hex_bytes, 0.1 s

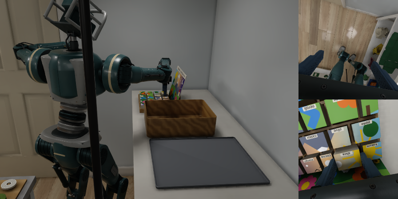R 113 556 1621, 0 100 1, -7 -1 100, 55. L -475 439 1568, 0 100 -1, 100 0 9, 110. Base. Camera 630, 0 35 94, 100 -1 0

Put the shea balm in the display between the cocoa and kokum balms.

8017FF81A800800800854800800800800800800000800800800
